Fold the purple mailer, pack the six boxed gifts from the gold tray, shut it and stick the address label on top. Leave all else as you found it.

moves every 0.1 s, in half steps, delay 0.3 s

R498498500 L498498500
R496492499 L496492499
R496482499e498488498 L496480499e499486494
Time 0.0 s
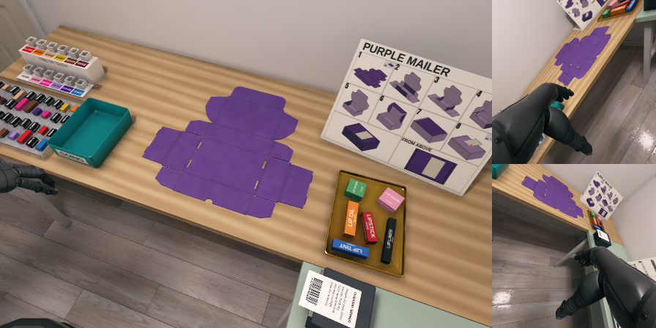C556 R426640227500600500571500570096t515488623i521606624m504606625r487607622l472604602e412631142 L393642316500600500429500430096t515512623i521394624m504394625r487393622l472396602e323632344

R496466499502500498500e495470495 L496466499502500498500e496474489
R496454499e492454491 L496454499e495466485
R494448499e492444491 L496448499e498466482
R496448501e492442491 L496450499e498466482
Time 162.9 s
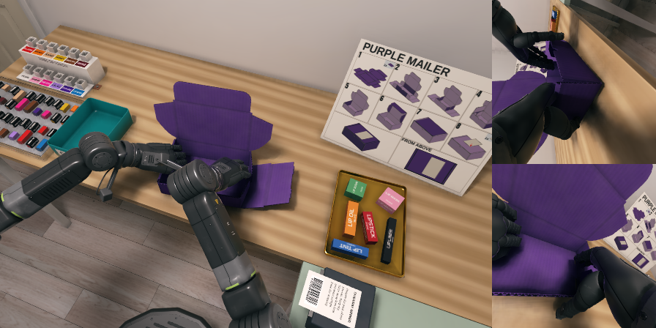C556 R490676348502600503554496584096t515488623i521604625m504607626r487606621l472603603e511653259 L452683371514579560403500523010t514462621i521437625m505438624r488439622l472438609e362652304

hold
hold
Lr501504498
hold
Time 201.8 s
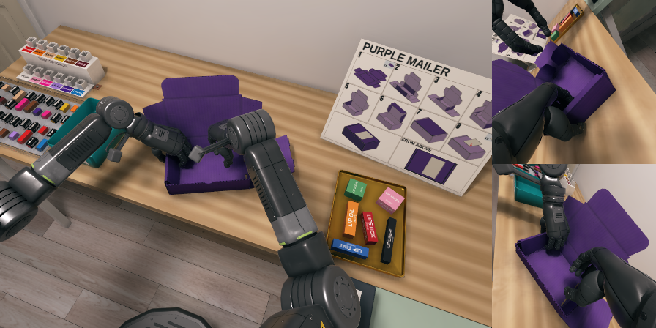C556 R490657358500600500452500588031t515524624i521569625m504569625r487570622l473572609e532631270 L453684373501599510400500509027t515474625i521433625m504432625r487432621l473430610e380646315

hold
R498498498 L497496495
L497494495t500498500
R498498498
Li500501500
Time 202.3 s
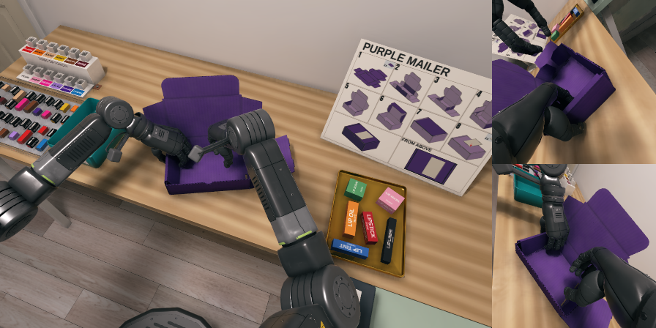C556 R490657358500600500452500588031t515524624i521569625m504570625r487570622l473572609e532631270 L453684373501599510400500509027t515474625i521433625m504432625r487432621l473430610e380646315

Lt500498499
Rt500499500i500501500m500501500r500501500l500501500
R498500498498508500500t500494500i500507500m500507500r500507500l500507500
R497504496496520499500t500499500i500501500m500501500r500501500l500501500
R495508495493528497500t500495500i500505500m500505500r500505500l500505500
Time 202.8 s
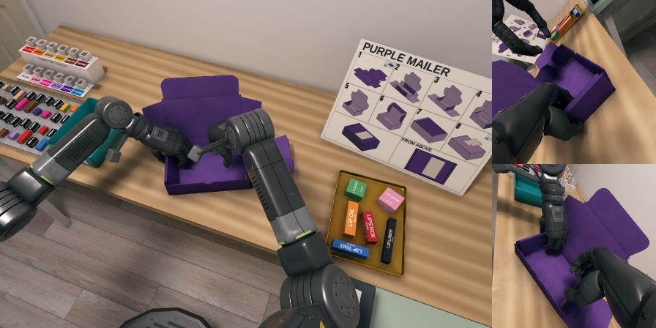C556 R489657358500600500452500588031t515524624i521569625m504570625r487570622l473572609e532631270 L453683372501599511400500509026t515474625i521433626m504432625r487432621l473430610e379646315

R495508495493528497500t500499500i500501500m501500500r500501500l500501500
R495506497494528499500t500493500i500507500m500507500r500507500l500507500
R497506496494528499500t501499500i500502500m500502500r500502500l500503500
R497508496491528498500t501494500i500505500m500505500r500505500l500505500
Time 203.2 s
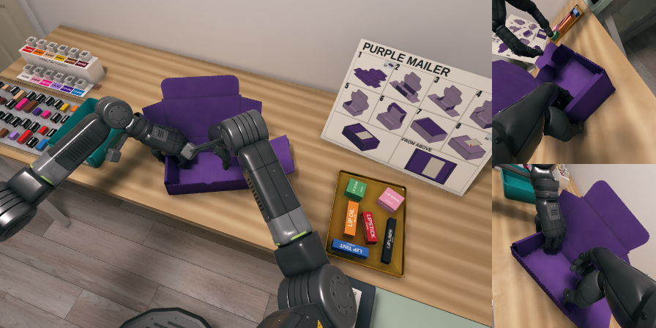C556 R489658358501600497464503593038t515521624i521573625m504573625r487574622l473576609e531632270 L453683372501599510400500509026t515474624i521433626m504432625r487432621l473430610e379646315

R497508496491528498500t500499500i500501500m500500499r501500500
R497506496493528497500t500494500i500506500m500505500r500506500l500505500 Lt499499500
R497508496493528497500t500499500i500501500m500501500r500501500l500505500
R498530498491520498500t500494500i500505500m500506500r500506500
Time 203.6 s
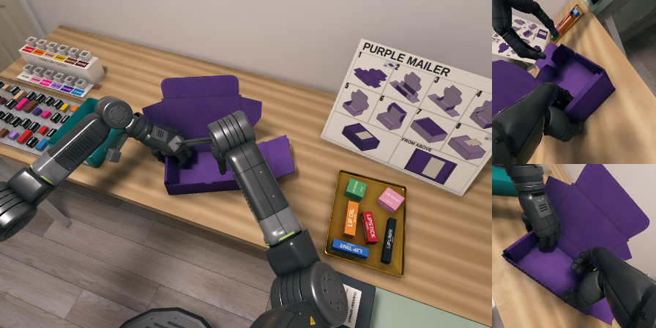C556 R488660357500600491484509598047t515516624i521578625m504578626r487578622l473581610e528633272 L453683372501599510400500509026t515474624i521433626m504432625r487432621l473430610e379646315

R496558503490508500500t500490500i500509500m500510500r500509500l500503499
R499576504490502500500t500485500i500515500m500515500r500515500l499509497 Li500502499
R499580504490500500500t500483500i500517500m500517500r500514499l499513495 L500498498
R499570504488500501500t500484499i500515499m500516500r500513500l499514494 Lt500498500
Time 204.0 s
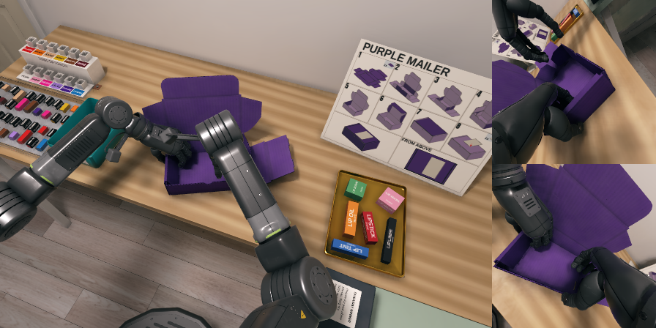C556 R488664357500599485503515599054t515512624i521582625m504581625r487582622l473588609e524634274 L453683372501599511400500509026t515474624i521433626m504432625r487432621l473430610e379646315

R499556504488500501500t500494499i500506499m500502499r500502500l500503499 Lt500499500i501500500
R501532504492500500500t500499500i499500500m500501500r500503500l500501499 L497498486508496500500i500501500
Rt500504501i500497500m500499500r500499500 L498498472520490500500i500499500m500501500l500501500
Rt500506502i500497501m500498501r500497500l500498501 L498498462529486500500t501496499i500501500r500505500l500505500
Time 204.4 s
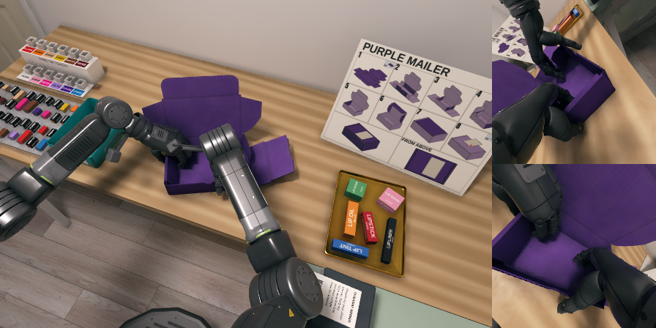C556 R487681358499597476504524597094t515493624i521602625m504601626r487599622l472600605e519638274 L453683372501599511400500509026t515474624i521433625m504432625r487432621l473430610e379646315

Rt500510502i500496501m501497501r500493500l500495503 L498498462531484500500t501493499i500503500
Rt500512502i500495501 L500498461529484500500t501493499m500501500
Ri500495501 L500498463529484500500t500502501i500502500r500499500l500498500
Rm500497501 L501498473520490500500r500497500l500496500
